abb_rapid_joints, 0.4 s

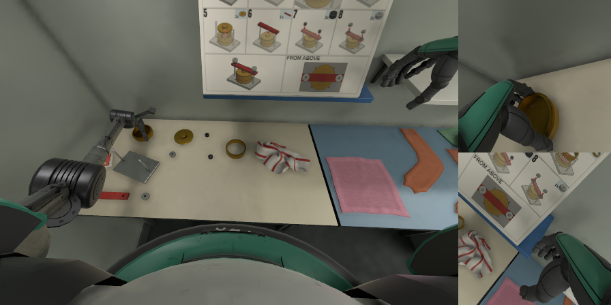R joints 12 61 19 119 69 -93 9, 420 -378 1193, 0 1 -100, 98 18 0, 65, tips 15 7 124, 21 86 126, 4 86 125, -13 87 122, -28 89 109. L joints 38 24 -12 38 10 -41 28, 602 448 807, 0 0 -100, -87 -50 0, 88, tips 16 3 125, 21 -99 126, 4 -101 125, -13 -97 122, -28 -96 106. Torso joints 384. Base. Head 2 55. Camera 81 3 1430, 55 2 -83, 4 -100 0
T_ROB_R: MoveAbsJ [12.2,61.1,19.2,118.9,69.3,-92.8,9.1], vmax, fine, tool0;
T_ROB_R: g_MoveTo 64.6;
T_ROB_R: Set_thumb [14.9,6.7,124.2];
T_ROB_R: Set_index [20.9,86.3,125.5];
T_ROB_R: Set_middle [3.8,86.3,125.4];
T_ROB_R: Set_ring [-12.8,86.9,121.7];
T_ROB_R: Set_little [-27.7,88.7,109.4];
T_ROB_L: MoveAbsJ [38.2,23.6,-12.3,38.1,10.2,-41.1,27.8], vmax, fine, tool0;
T_ROB_L: g_MoveTo 88.4;
T_ROB_L: Set_thumb [15.7,3.2,125.3];
T_ROB_L: Set_index [20.8,-99.1,125.6];
T_ROB_L: Set_middle [3.6,-101.2,125.5];
T_ROB_L: Set_ring [-12.9,-96.9,121.9];
T_ROB_L: Set_little [-28.1,-96.5,106.3];
Set_torso [384.2];
Set_base [0.0,0.0,0.0];
Set_head [2.2,55.4];

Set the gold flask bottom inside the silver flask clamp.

T_ROB_R: MoveAbsJ [12.1,61.0,19.4,118.7,69.3,-92.8,8.9], vmax, fine, tool0;
T_ROB_R: Set_thumb [14.6,6.3,123.9];
T_ROB_R: Set_index [20.8,85.8,125.5];
T_ROB_R: Set_middle [3.8,86.0,125.1];
T_ROB_R: Set_ring [-13.0,87.4,121.7];
T_ROB_R: Set_little [-27.6,88.8,109.6];
T_ROB_L: MoveAbsJ [16.8,34.8,-9.8,70.9,31.1,-47.6,8.1], vmax, fine, tool0;
T_ROB_L: g_MoveTo 71.8;
T_ROB_L: Set_thumb [14.1,-38.7,123.5];
T_ROB_L: Set_index [20.0,-75.6,127.6];
T_ROB_L: Set_middle [3.8,-87.5,125.6];
T_ROB_L: Set_ring [-12.7,-90.3,122.6];
T_ROB_L: Set_little [-28.1,-97.3,106.1];
Set_base [0.2,0.1,0.0];
